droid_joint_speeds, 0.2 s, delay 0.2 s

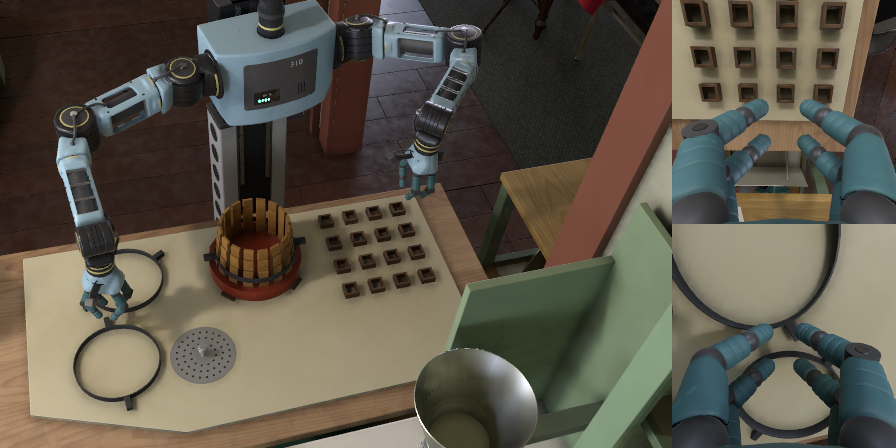R joints 78 83 -82 79 -93 82 -62, 451 -561 952, 7 -4 -100, -53 -85 0, 17, tips 18 -17 131, 19 17 131, -19 17 131, -19 -17 131. L joints 106 51 -98 102 -76 89 -139, 472 195 1050, -1 -9 -100, -98 18 0, 26, tips 19 21 131, 19 -21 131, -19 -20 131, -19 21 131. Torso joints 717. Base. Camera 1536 -658 2455, -56 34 -76, 45 89 7

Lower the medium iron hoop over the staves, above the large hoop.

[0.32, -0.33, -0.38, -0.80, 0.16, 0.05, 0.23, 0.84, 0.000, 0.000, 0.000, 0.000, 0.000, 0.000, 0.000, 0.000, 0.000, 0.000, 0.000, 0.000, 0.07, 0.11, -0.02, -0.08, -0.08, 0.16, -0.19, 0.77, 0.000, 0.000, 0.000, 0.000, 0.000, 0.000, 0.000, 0.000, 0.000, 0.000, 0.000, 0.000, 0.000, 0.000, 0.000, 0.00]
